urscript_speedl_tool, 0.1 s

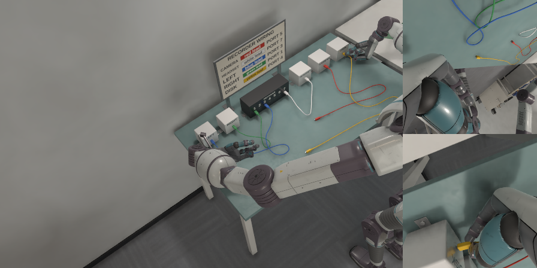R 549 1511 1595, -92 31 22, 21 90 -38, 0, tips 11 54 150, 24 71 156, 9 56 79. L -29 1344 928, 91 -41 3, -41 -91 -6, 11, tips 21 -36 153, 23 -80 155, 9 -54 93. Base. Camera 1560, -15 79 60, 98 19 0

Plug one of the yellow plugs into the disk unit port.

speedl(in_tool([0.006, 0.001, -0.003, 0.13, -0.07, 0.11]), a=5) # right
rq_move(255) # right
set_thumb([0.000, 0.000, 0.000]) # right
set_index([0.000, 0.000, 0.000]) # right
set_middle([0.000, 0.000, 0.000]) # right
speedl(in_tool([0.000, 0.000, 0.000, 0.00, 0.00, 0.00]), a=5) # left
rq_move(232) # left
set_thumb([0.000, 0.000, 0.000]) # left
set_index([0.000, 0.000, 0.000]) # left
set_middle([0.000, 0.000, 0.000]) # left
set_base([0.000, 0.000, 0.00])
